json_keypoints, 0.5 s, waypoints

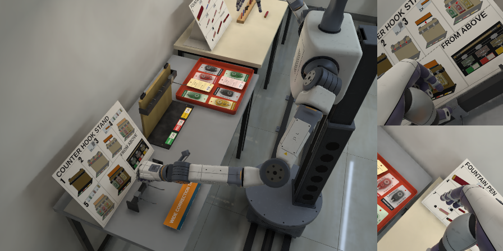R 348 -519 357, 0 0 -100, 100 0 0, 96, tips 15 -12 123, 21 106 124, 4 106 125, -13 107 122, -28 104 102. L 668 445 85, 38 -7 -92, -90 18 -39, 17, tips 15 -25 124, 15 -69 126, 7 -43 74, -10 -41 66, -21 -40 59. Base. Camera 343 1162 1182, 14 -68 -72, -98 -19 0
{"right": {"points": [348.3, -518.9, 477.3, 290.3, -519.0, 357.3, 406.3, -519.0, 357.3], "thumb": [14.9, -12.0, 123.1], "index": [21.1, 105.6, 124.2], "middle": [3.9, 106.3, 125.3], "ring": [-12.6, 106.7, 121.6], "little": [-28.2, 104.4, 102.2]}, "left": {"points": [622.5, 454.2, 195.8, 651.8, 448.6, 78.2, 684.8, 442.0, 92.4], "thumb": [14.9, -24.7, 124.2], "index": [15.1, -69.3, 125.5], "middle": [6.6, -43.3, 74.3], "ring": [-9.7, -40.7, 65.8], "little": [-21.4, -39.6, 59.3]}, "base": [0.0, 0.0, 0.000]}

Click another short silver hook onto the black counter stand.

{"left": {"points": [623.7, 451.9, 165.2, 652.1, 445.9, 47.3, 685.0, 439.1, 61.2], "thumb": [14.8, -24.7, 124.2], "index": [15.0, -69.0, 125.5], "middle": [6.6, -43.4, 74.6], "ring": [-9.8, -41.0, 65.7], "little": [-21.2, -39.6, 59.4]}}
